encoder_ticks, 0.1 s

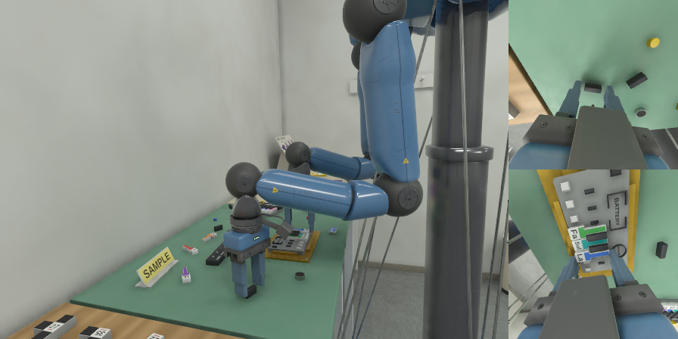R joints -45 -10 119 0 -109 -45, 281 -15 843, 0 0 -100, 100 0 0, 59. L joints 23 -14 119 0 -105 -44, 324 318 826, 0 0 -100, -36 -93 0, 45. Torso joints 700. Base. Camera 95 885 1161, 34 -93 -15, -94 -33 -5
1538,1931,3399,2048,813,1532,59,2306,1889,3400,2048,855,1549,45,700,0,0,2048

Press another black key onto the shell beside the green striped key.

1538,1928,3390,2049,824,1532,50,2305,1888,3399,2048,857,1549,22,700,0,0,2048
